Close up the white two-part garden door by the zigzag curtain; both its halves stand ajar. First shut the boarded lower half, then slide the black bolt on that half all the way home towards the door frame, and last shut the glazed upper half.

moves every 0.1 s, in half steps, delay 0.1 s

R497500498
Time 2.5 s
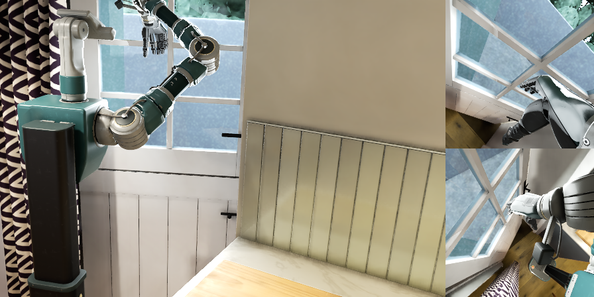C517 R436544692500600499519501598096t515488623i521606624m504606625r487607622l472604602e487537623

R497504498
R497518498e502520501
R497534498e502538501
R497546498e503546499
R497548498e504546500
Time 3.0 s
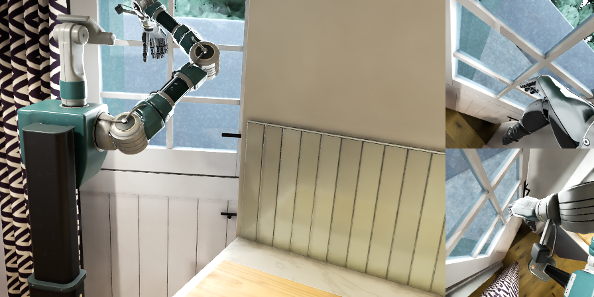C517 R436550692500600499519501598096t515488623i521606624m504606625r487607622l472604602e488541623

R498542496e503544499
R495532497e497540501
R495516497e494526501
hold
hold
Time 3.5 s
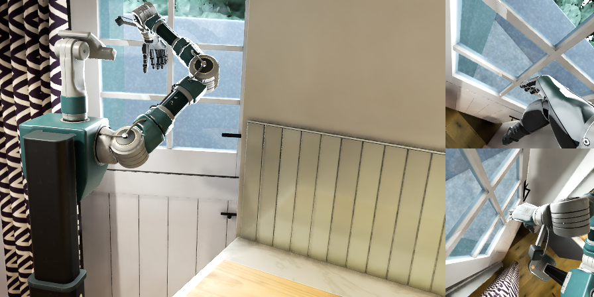C517 R436559692500600499519501598096t515488623i521606624m504606625r487607622l472604602e487551623

hold
hold
R486506503498502511500t500501500i500499500m500499500r500499500l500499500
R470510507494504525500t500506501i500494501m500493500r500493500l500495503
R454516514490506539500t500511501i500489501m500488500r500488500l500492504
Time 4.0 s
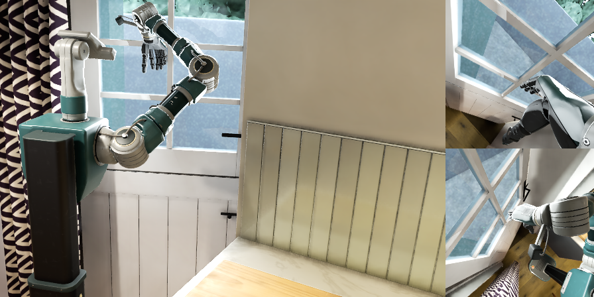C517 R434559693494600498520503598096t515489623i521604625m504606625r487606622l472603603e487551623

R439520519490506550500t500515501i500486501m500488500r500488500
R425524522486508564500t500513500i500488500m500488500r500488500l501493503
R415528523481510573500t500512500i500489500m500488500r500488500l501493503
R414528522478510578500t500513500i500489500m500488500r500488500l500489502
R416528518478510578500t500512500i500489500m500488500r500488500l500486501
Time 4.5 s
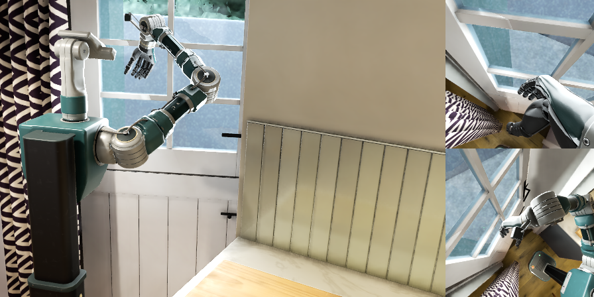C517 R414565698442581487519528594061t515509624i521584626m504585625r488585622l473591608e488561631

R425524515475510579500t500505500i500498500m500499500r500495500l500492500e522580521
R433522510473508577500t501516497i500492499m500496499r500496500l500494500e520582517
R442522506471506576500t500501500i500497500m500496500
R450522504470506575500t500507499i500493499m500495499
R462522500467504576500t499494501i500501500m500498500
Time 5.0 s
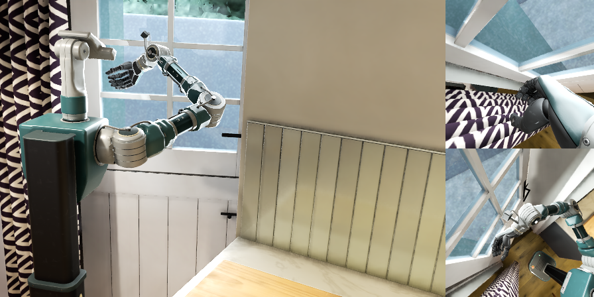C517 R395569702404519481495557582037t515523624i521574625m504576625r488576622l472578609e493583637

R473522495465500575500
R485524493462498573500
R497526493461496570500
R508528491461492570500
R518532490461490570500
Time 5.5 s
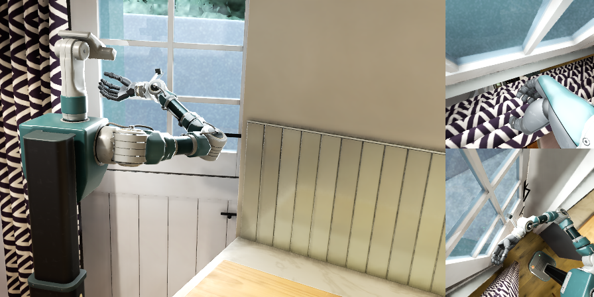C517 R391573702415448487452564560041t514519624i521575625m504575625r488576622l472577609e494613637

R528536489460486569500
R537540490460484569500
R546546491460482569500
R550552491461480567500
R558560494461478567500
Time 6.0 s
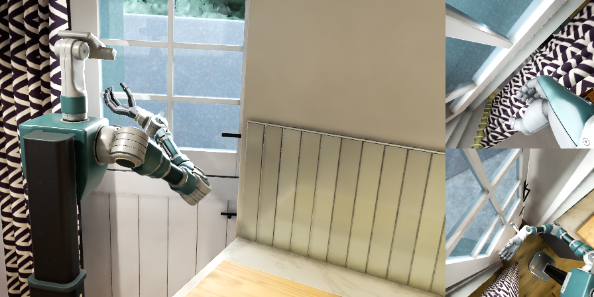C517 R403582700465407509412536530041t514519624i521575625m504575625r488576622l472577609e482651626

R564566495462476568500e428592427
R569572496465474568500
R570578497467474569500
R575586497468474570500
R578590496471472569500
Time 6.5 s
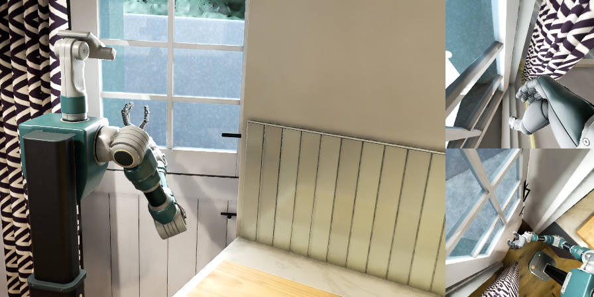C517 R424601701519411541402480504041t514519624i521575625m504575625r488576622l472577609e464674606

R579596497473472570500
R580600496476472570500
R579600495481474568500e481514451
R579600495484476568500e513504461
R579602495486476569500e530500467
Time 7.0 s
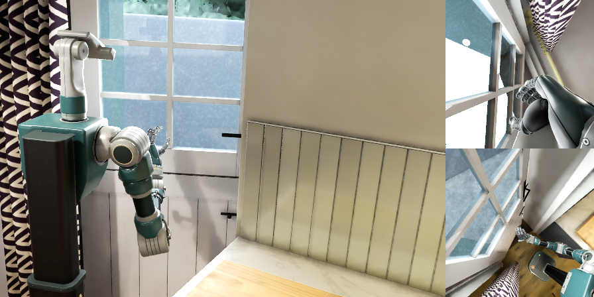C517 R448630701552449568434425494041t514519624i521575625m504575625r488576622l472577609e453683589

R579604495488478568500e521500470
R579602495493480569500e502502473
R578602492496480568500
R581602491498482567500
R584602493500482568500
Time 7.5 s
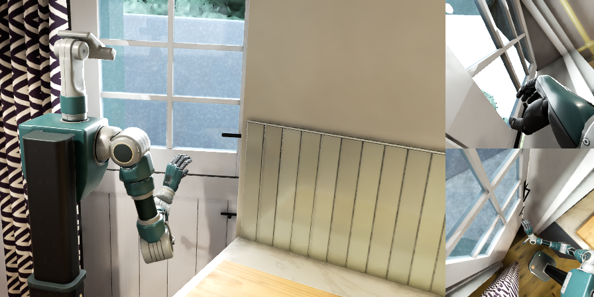C517 R471660700556492583493400495041t514519624i521575625m504575625r488576622l472577609e456683580

R586602494500484568500
R588600495502486569500
R588602495502486572500
R588600498504486573500
R585594499506488570500
